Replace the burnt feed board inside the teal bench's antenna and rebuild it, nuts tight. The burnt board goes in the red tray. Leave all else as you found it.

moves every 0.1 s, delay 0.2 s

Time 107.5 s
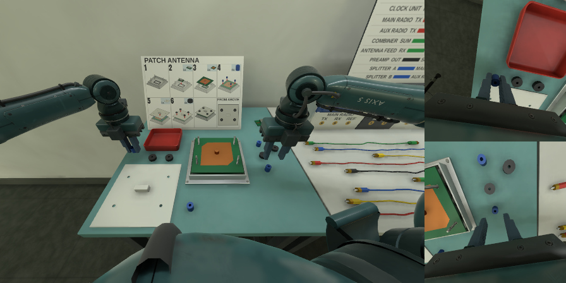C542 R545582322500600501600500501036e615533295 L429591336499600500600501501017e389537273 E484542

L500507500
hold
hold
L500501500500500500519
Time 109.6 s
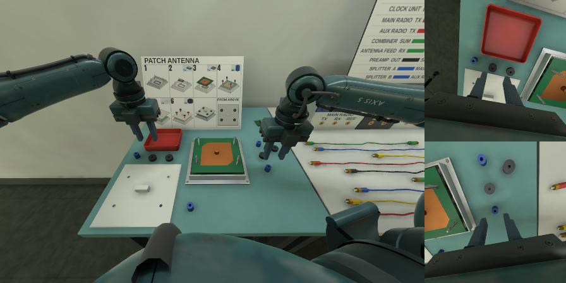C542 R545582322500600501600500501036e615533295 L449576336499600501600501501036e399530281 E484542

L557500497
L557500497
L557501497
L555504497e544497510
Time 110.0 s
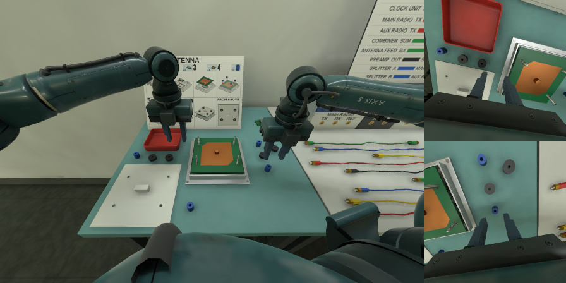C542 R545582322500600501600500501036e615533295 L472575335499600501600501501036e415528288 E484542

L552509497
L538518498
L522528499
L508526500
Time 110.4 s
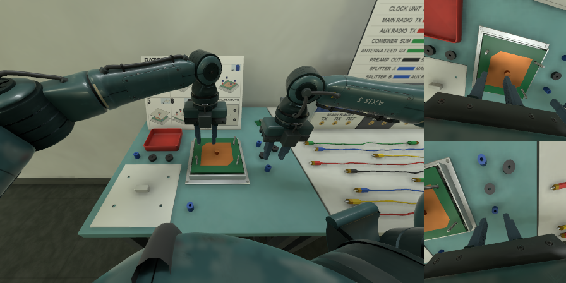C542 R545582322500600501600500501036e615533295 L495577334499600501600501501036e434528293 E484542

L503519499
L500511500
hold
hold
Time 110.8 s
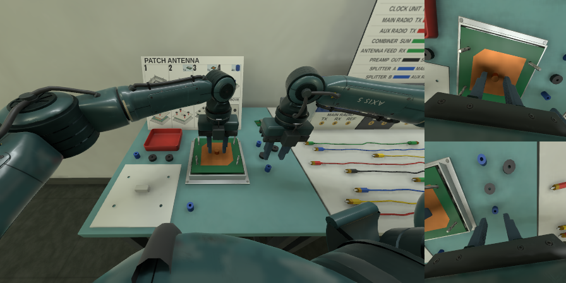C542 R545582322500600501600500501036e615533295 L502587333499600501600501501036e438533294 E484542

L500500500
hold
hold
R500500500500500500514 L500500500500500500464
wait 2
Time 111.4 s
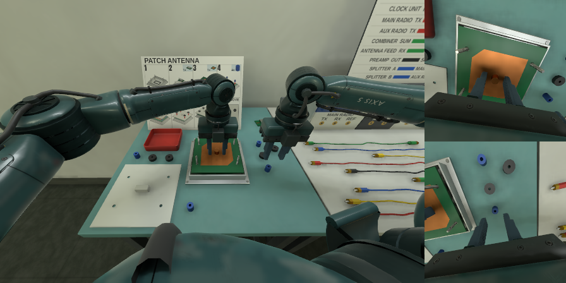C542 R545582322500600501600500501036e615533295 L501588333499600501600501501036e438534294 E484542

hold
hold
hold
hold
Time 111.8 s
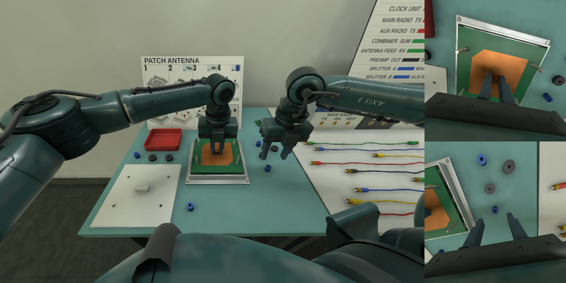C542 R545582322500600501600500501050e615533295 L501588333499600501600501501015e438534294 E484542

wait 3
L500497500
L500490500
R499496500 L500480500
R497488502 L500471500
R491482506 L495467496
R481485514 L484470488e482481496
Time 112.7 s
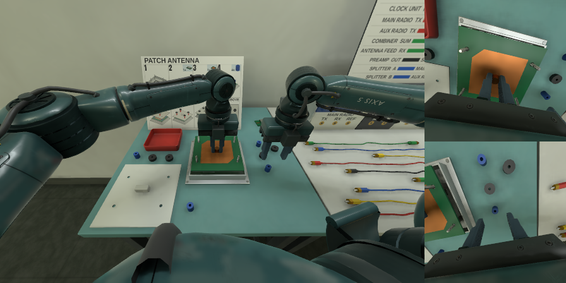C542 R545582322500600501600500501050e615533295 L501585333499600501600501501015e438532294 E484542

R469490520 L473479479
R459496522e465487533 L464490473
R454499520e459487533 L460497469
R451500515e457488530 L458499468
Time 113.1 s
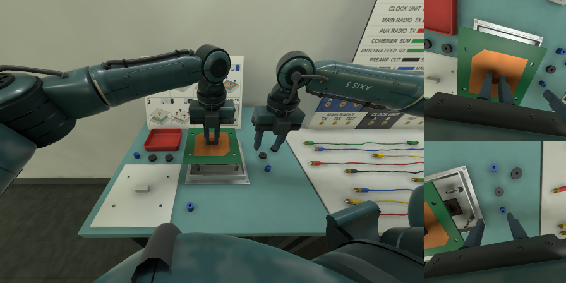C542 R538576327500600501600500501050e608530302 L496573329499600502600501501015e431526292 E484542

R449501509 L458499467
R449503503 L458500467
R454510499 L458500467
R468525497 L458500467e457501472
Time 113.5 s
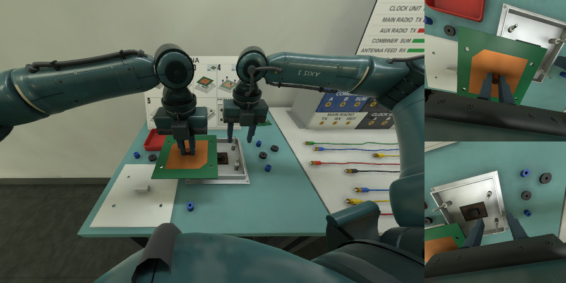C542 R518575334500600500600500501050e590525315 L479572315499600502600501501015e411525286 E484542

R482536497 L459500468e459500469
R493537498 L460500468
R499531499 L462500470
R501521500 L466500474
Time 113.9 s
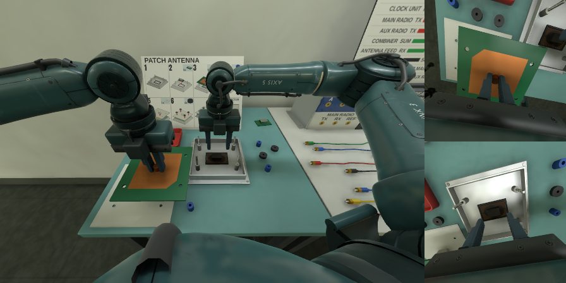C542 R503584333500600500600500501050e577527322 L462572302499600501600501501015e393526275 E484542

R501512500 L473500479
R500506500 L480500484
R500503500 L487500489
L493500495
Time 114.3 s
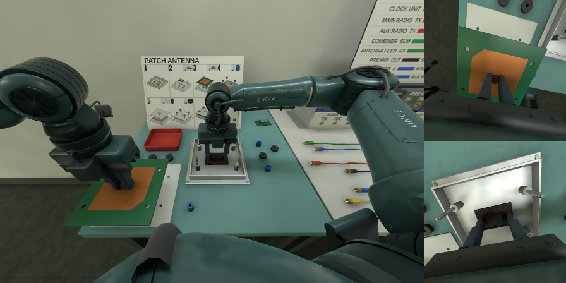C542 R503594333500600501600500501050e577532322 L448572291499600501600501501015e380528261 E484542

L498499499
hold
hold
R500500500500500500476
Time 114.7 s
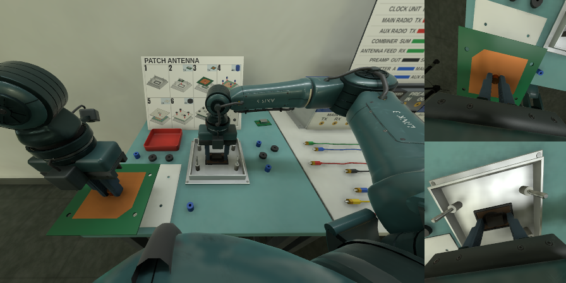C542 R503595333500600501600500501050e577532323 L444572288499600501600501501015e377529257 E484542

hold
hold
hold
hold
hold
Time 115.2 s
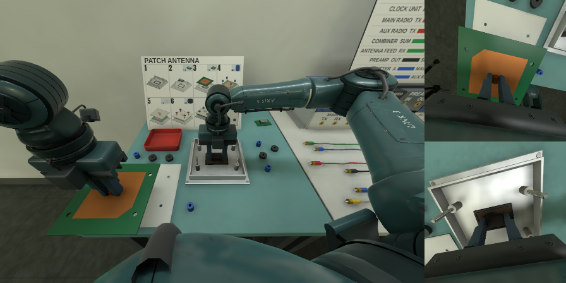C542 R503595333500600501600500501034e577532323 L444572288499600501600501501015e377529257 E484542

R500500500500500500492
hold
R500497500
R500490500
R500481500
R500471500
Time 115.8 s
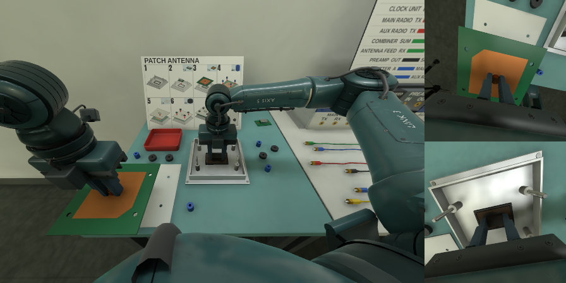C542 R503594333500600501600500501033e577532322 L444572288499600501600501501015e377529257 E484542

R498464501e497482498
R492459504e491479499
R481464507e480481502
R466478513e465488506
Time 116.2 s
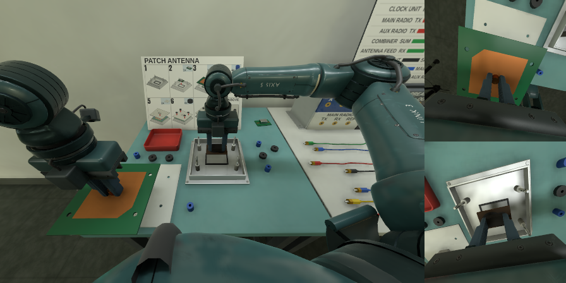C542 R502582333500600501600500501033e577527322 L444572288499600501600501501015e377529257 E484542

R455492517
R451499518
R451500518
R451500518
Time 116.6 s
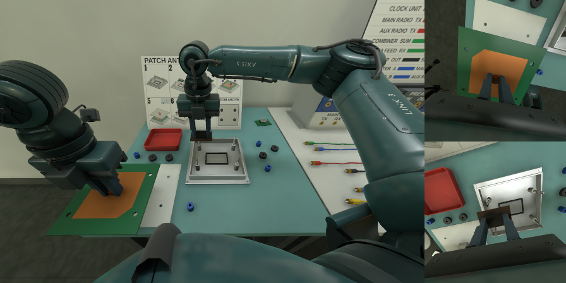C542 R487573339500600500600500501033e564522324 L444572288499600501600501501015e377529257 E484542

R451501519
R452502518
R458505516
R468512513
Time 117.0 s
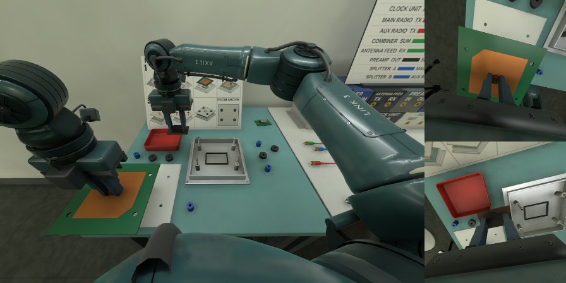C542 R467573346500600500600500501033e541523324 L444572288499600501600501501015e377529257 E484542

R479517509
R489516505
R496512502
R500507501
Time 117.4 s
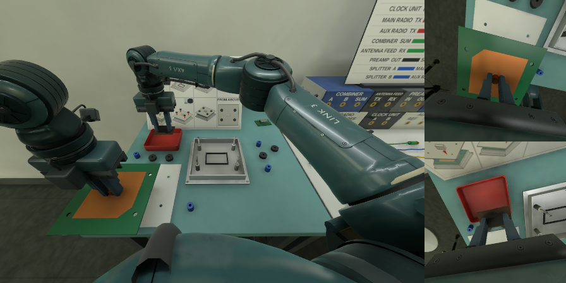C542 R455578351500600500600500501033e524527320 L444572288499600501600501501015e377529257 E484542

hold
hold
R500500500
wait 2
R500510503
R501521506
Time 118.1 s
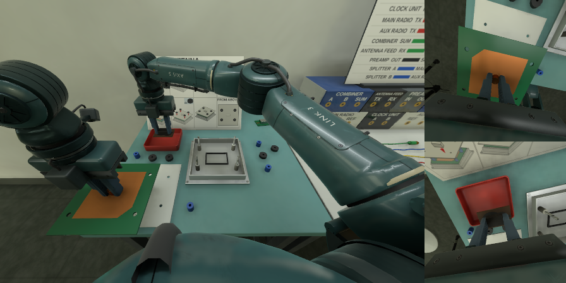C542 R454580351500600500600500501033e523528320 L444572288499600501600501501015e377529257 E484542

R501530505 L500500500
R500531503
R500525501
R500516500
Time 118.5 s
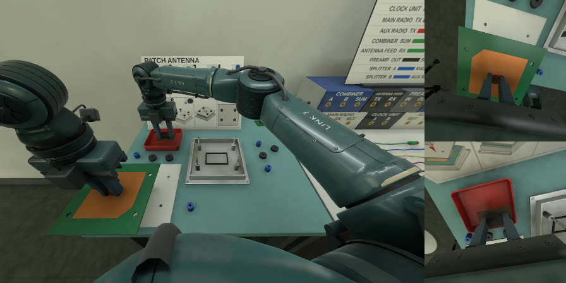C542 R455588353500600500600500501033e523532320 L444572288499600501600501501015e377529257 E484542

R500508500
hold
hold
R500501500500500500517
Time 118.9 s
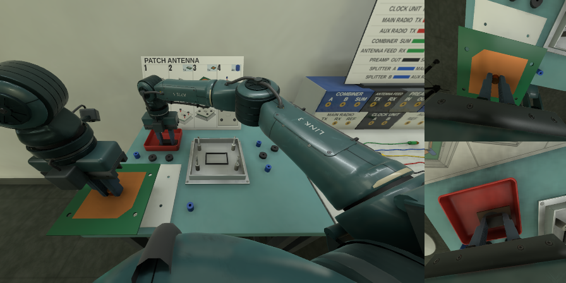C542 R455596353500600500600500501033e522536321 L444572288499600501600501501015e377529257 E484542

hold
R500500500
hold
hold
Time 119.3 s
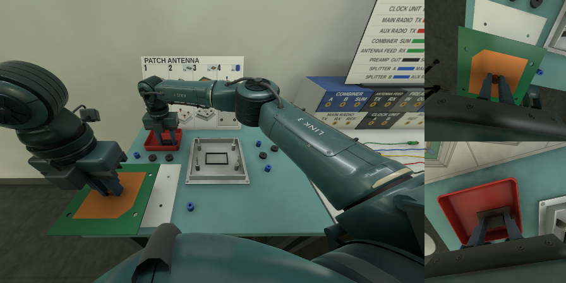C542 R455596353500600500600500501043e523537321 L444572288499600501600501501015e377529257 E484542

hold
R500498500
R500489500
R501477500
R504465501
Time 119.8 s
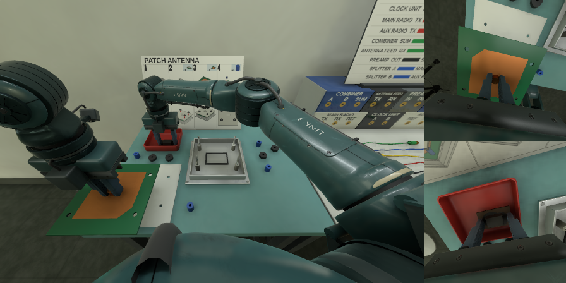C542 R455596353500600500600500501050e522536321 L444572288499600501600501501015e377529257 E484542

R510458501500499500500
R525463503500498500500
R541473504500498500500
R551487506499498500500e552487510
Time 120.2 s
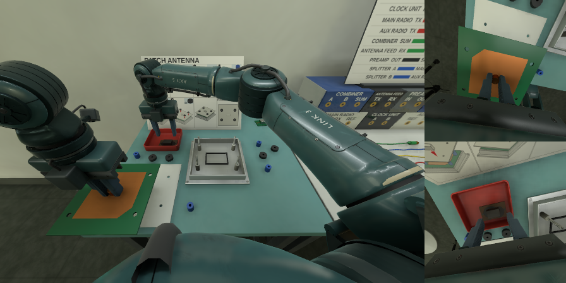C542 R456583353500600501600500501050e525530321 L444572288499600501600501501015e377529257 E484542

R554495506499498500500e554492507
R556500506500498499500
R556500506500498499500
R556500506499498500500
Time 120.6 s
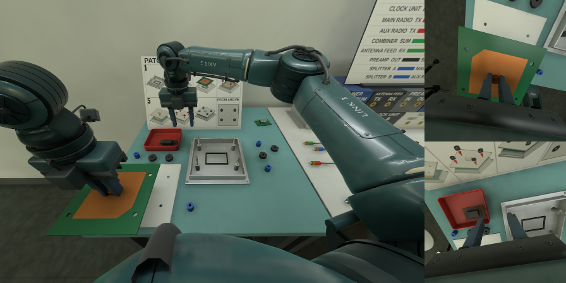C542 R476575355499600501600501505050e545524325 L444572288499600501600501501015e377529257 E484542

R555500506499498500500
R555500506
R555500506500498499500
R556500506500498500500
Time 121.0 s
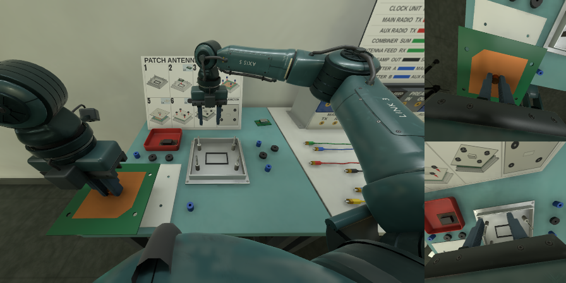C542 R499575358499600501600501508050e566525324 L444572288499600501600501501015e377529257 E484542

R556500506500498500500
R555500506500498500500e537502483
R555500507499498499500e533500482
R554500509499498499500
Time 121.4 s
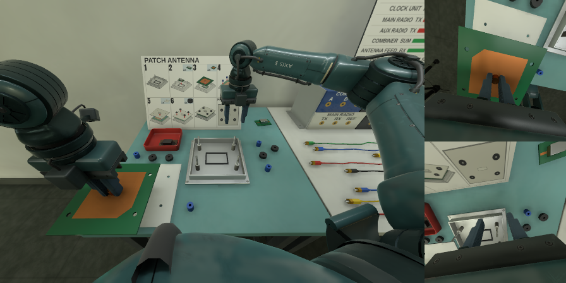C542 R522575361499600501599501510050e585527318 L444572288499600501600501501015e377529257 E484542

R553500514500498500500
R548500523500498500500
R542500532
R530500543500499499500
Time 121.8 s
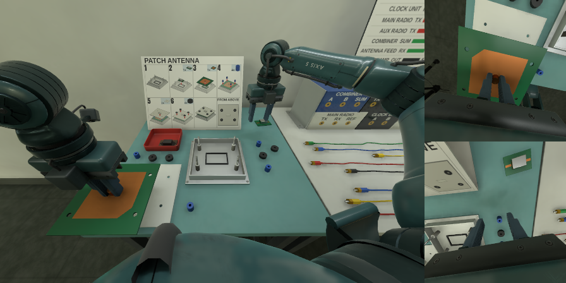C542 R545575365499600500599501513050e598528311 L444572288499600501600501501015e377529257 E484542

R519501549
R508505545501499500500
R502510536
R500514523
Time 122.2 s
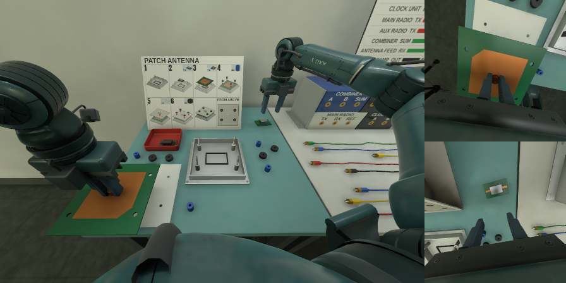C542 R559575381499600500599501515050e593529315 L444572288499600501600501501015e377529257 E484542

R499515512
R499511505
R499506502
R499502501500500499500
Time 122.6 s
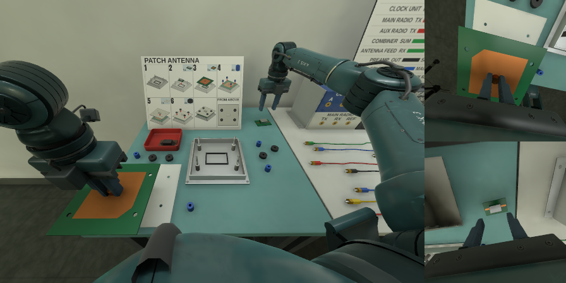C542 R560580391499600500599501515050e583531320 L444572288499600501600501501015e377529257 E484542

hold
hold
hold
R501510500
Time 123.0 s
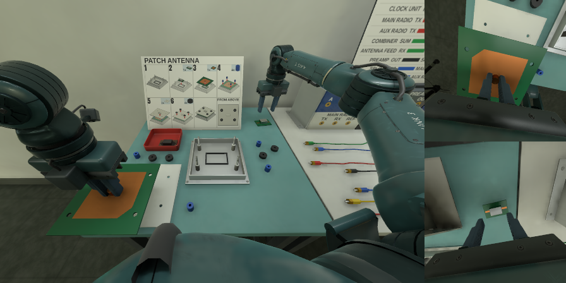C542 R559582392500600500599500516050e582532320 L444572288499600501600501501015e377529257 E484542

R501520499
R501528499
R500529499
R500523500
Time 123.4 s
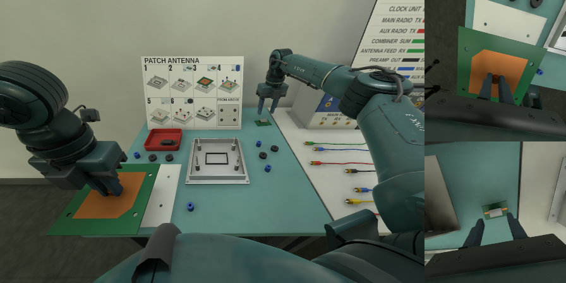C542 R560586392500600500599500516050e583534320 L444572288499600501600501501015e377529257 E484542

R500515500
R500508500
R500504500
R500501500
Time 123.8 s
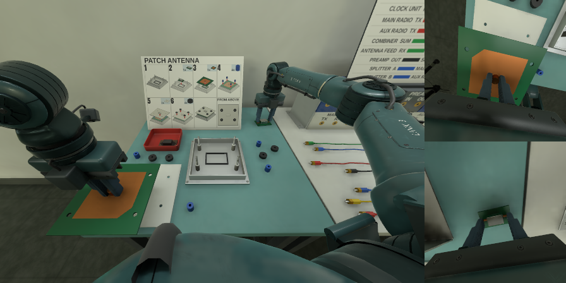C542 R560595392500600500599500516050e583538320 L444572288499600501600501501015e377529257 E484542

hold
hold
R500500500500499500476
hold
hold
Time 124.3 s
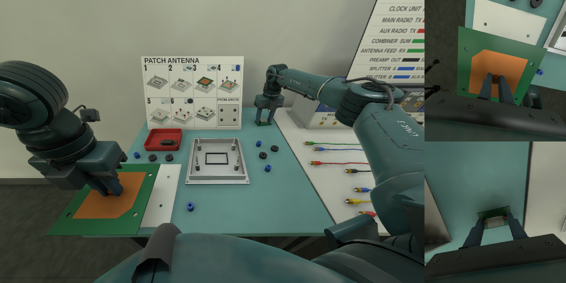C542 R560596392500600500599500516050e583538320 L444572288499600501600501501015e377529257 E484542

hold
hold
hold
R500500500500500500492
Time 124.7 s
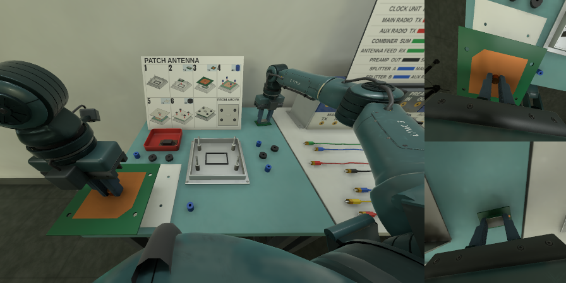C542 R560596392500600500599500516033e583538320 L444572288499600501600501501015e377529257 E484542

hold
R500495500
R500488500500501500500
R500477500
R500468498
R500461492
R500457482e516478490
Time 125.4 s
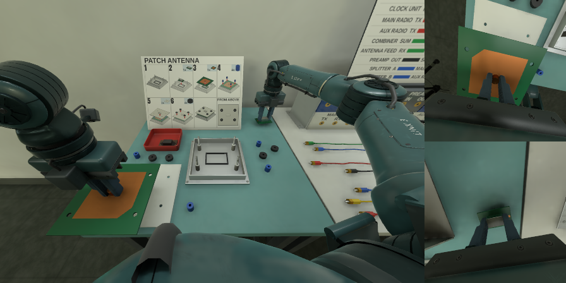C542 R560592392500600500599500516033e583536320 L444572288499600501600501501015e377529257 E484542

R500464470500501500500
R498479457500502501500
R493492450499503501500
R484497449499503500500
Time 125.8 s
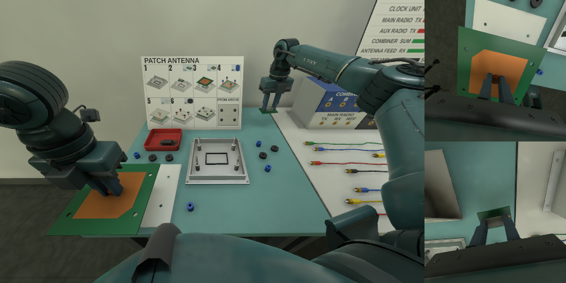C542 R560575385500600501599500515033e590529316 L444572288499600501600501501015e377529257 E484542

R473499453499503500500
R464500459
R458501464499502500500
R454501469499503500500e487493509
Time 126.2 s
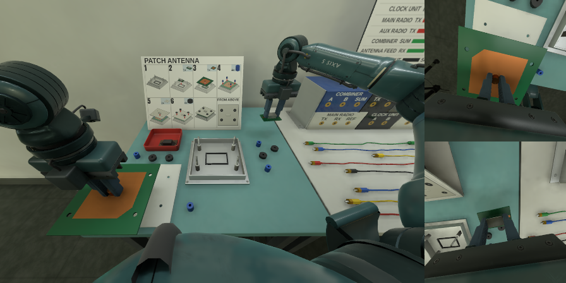C542 R554573365500600502599500511033e602529308 L444572288499600501600501501015e377529257 E484542

R452501472
R452500473499502501500
R452500473500503501500
R452500474500503500500
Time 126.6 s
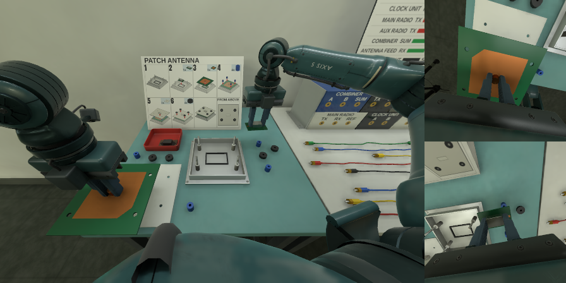C542 R535573351500600501600499508033e598526311 L444572288499600501600501501015e377529257 E484542

R452500474500502500500e469491515
R453501474500502501500e466490514
R461507478500502501500
R473518486500502501500
